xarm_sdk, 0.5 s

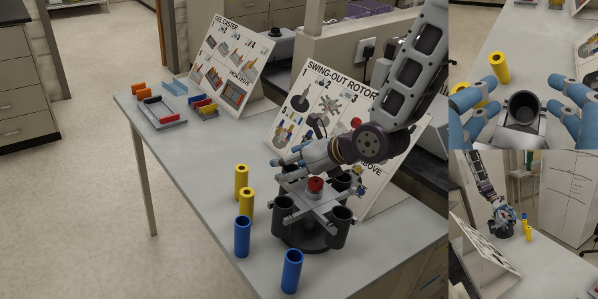R 757 -96 153, 60 -47 -65, -62 -78 0, 60, tips 18 -38 147, 18 38 147, -18 39 147, -18 -38 147. Base. Camera 792 602 680, 14 -80 -58, -99 -17 0
arm.set_servo_cartesian([756.7, -96.3, 152.6, 180.0, -49.8, -38.3])
arm.set_gripper_position(408)
arm.move_thumb(18.4, -38.4, 146.5)
arm.move_index(18.4, 38.1, 146.9)
arm.move_middle(-18.4, 38.5, 146.8)
arm.move_ring(-18.4, -37.9, 146.6)
base.move(0.0, 0.0, 0.0)

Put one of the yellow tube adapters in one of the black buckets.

arm.set_servo_cartesian([815.1, -53.5, 178.1, 179.8, -46.9, -21.6])
arm.set_gripper_position(474)
arm.move_thumb(18.4, -42.6, 146.5)
arm.move_index(18.4, 43.3, 146.9)
arm.move_middle(-18.4, 43.1, 146.7)
arm.move_ring(-18.4, -42.9, 146.6)
base.move(0.1, -0.1, 0.0)
